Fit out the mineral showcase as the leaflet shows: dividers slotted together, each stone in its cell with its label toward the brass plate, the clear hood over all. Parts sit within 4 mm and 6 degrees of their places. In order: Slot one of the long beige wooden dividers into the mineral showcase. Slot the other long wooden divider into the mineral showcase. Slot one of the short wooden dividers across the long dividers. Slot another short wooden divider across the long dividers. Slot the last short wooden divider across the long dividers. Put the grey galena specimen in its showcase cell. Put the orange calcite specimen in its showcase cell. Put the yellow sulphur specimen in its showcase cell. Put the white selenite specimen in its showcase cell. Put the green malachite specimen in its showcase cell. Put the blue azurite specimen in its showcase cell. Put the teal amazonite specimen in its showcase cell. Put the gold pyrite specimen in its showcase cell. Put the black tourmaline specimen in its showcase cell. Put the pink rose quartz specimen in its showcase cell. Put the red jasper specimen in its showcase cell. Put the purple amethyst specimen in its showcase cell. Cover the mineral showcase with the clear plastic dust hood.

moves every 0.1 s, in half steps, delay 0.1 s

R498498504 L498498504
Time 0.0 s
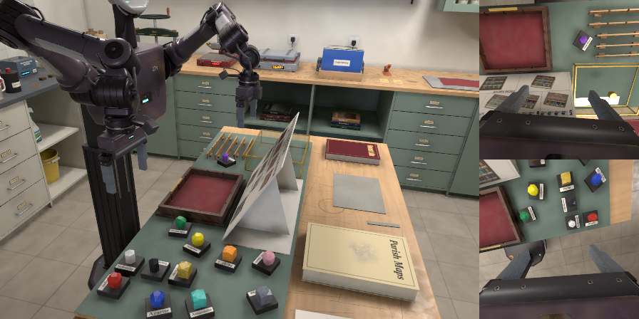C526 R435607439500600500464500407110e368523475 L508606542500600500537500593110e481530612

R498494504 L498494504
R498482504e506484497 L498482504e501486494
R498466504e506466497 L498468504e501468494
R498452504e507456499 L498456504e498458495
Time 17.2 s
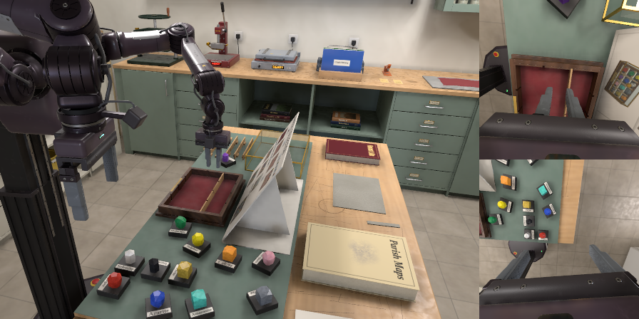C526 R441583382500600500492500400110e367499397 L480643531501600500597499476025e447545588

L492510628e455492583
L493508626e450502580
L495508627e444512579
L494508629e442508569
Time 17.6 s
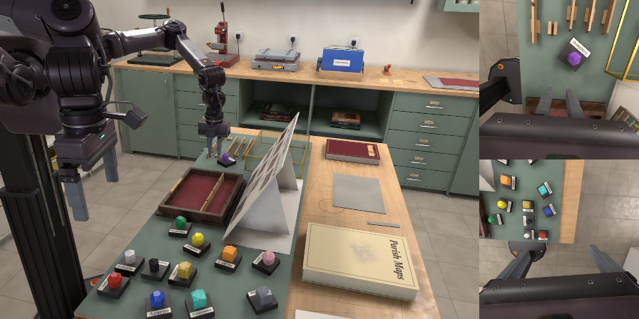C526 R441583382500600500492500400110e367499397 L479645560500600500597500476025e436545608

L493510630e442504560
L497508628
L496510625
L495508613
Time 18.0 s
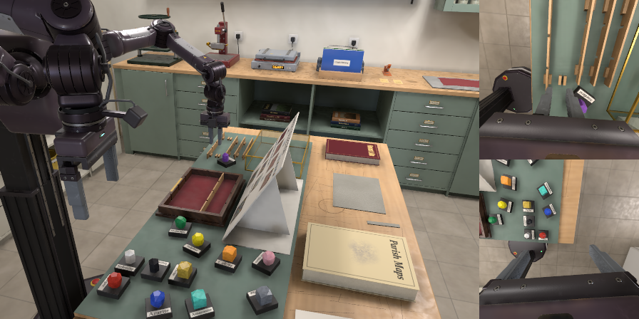C526 R441582382500600500492500400110e367499397 L478648588500600500597500476025e422546622

L495506597
L496504575
L497502551
L498500529e500492500
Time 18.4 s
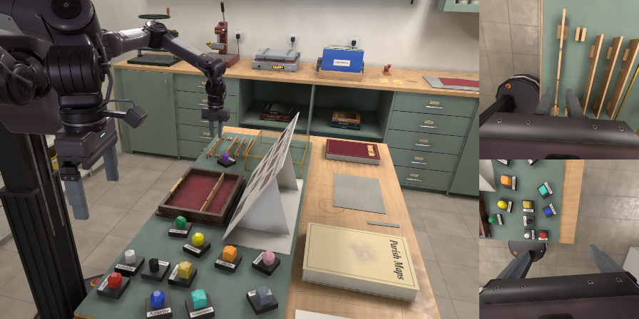C526 R441582382500600500492500400110e367499397 L477649608500600500597500476025e413548629

Le503494499
hold
hold
hold
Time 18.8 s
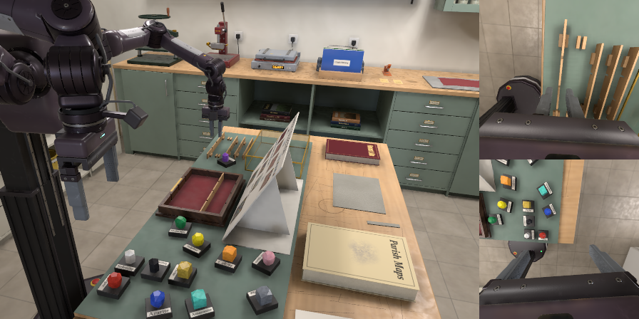C526 R441583382500600500492500400110e367499397 L477650610500600500597500476025e413548629

hold
L497518501
L498540499e515522494
L498546499e517522493
L497542501498500499500
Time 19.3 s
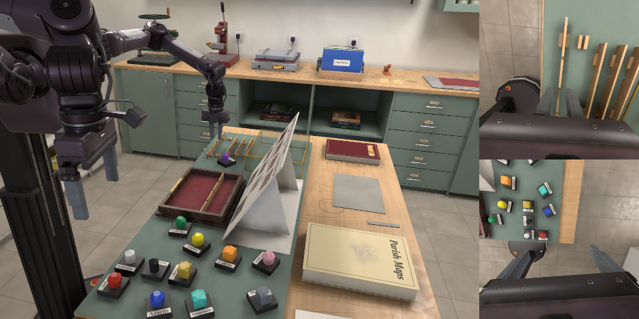C526 R441583382500600500492500400110e367499397 L477654610500600501597500476025e414550628

L497528501
L496516500
hold
hold
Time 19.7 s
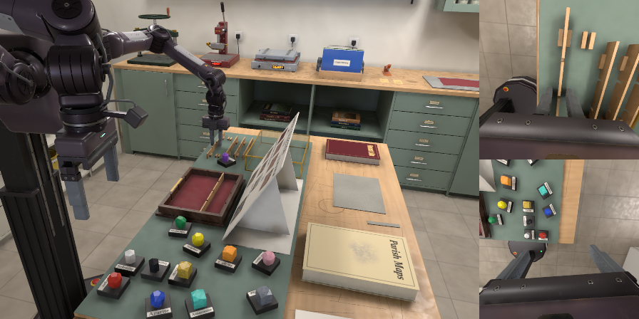C526 R441582382500600500492500400110e367499397 L477661610500600500597500476025e415552628

L500498500500500500476
hold
hold
hold
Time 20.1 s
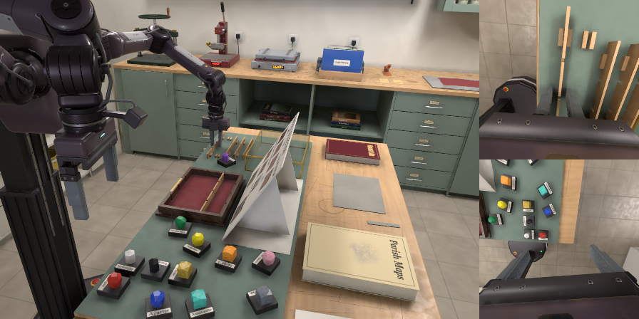C526 R441583382500600500492500400110e367499397 L477661610500600500597500476021e416552627

hold
hold
hold
hold
L497476496
